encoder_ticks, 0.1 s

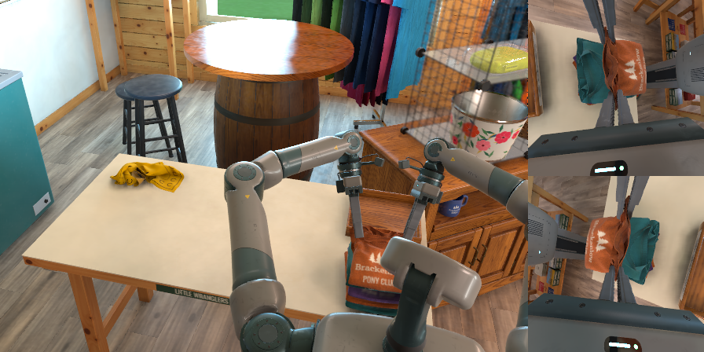R joints 105 18 -98 68 -43 101 -36, 590 -48 153, -50 21 -84, 86 6 -50, 7. L joints 105 25 -96 76 -45 98 -28, 581 86 152, -47 -27 -84, -86 -6 50, 8. Torso joints 528. Base. Camera -525 129 1045, 82 18 -55, 23 -97 2
3247,2249,934,2827,1554,3201,1639,7,3239,2337,961,2913,1540,3168,1726,8,528,0,0,2048

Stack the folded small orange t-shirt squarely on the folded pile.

3227,2231,928,2783,1553,3220,1619,5,3219,2324,957,2876,1539,3182,1707,5,528,0,0,2048
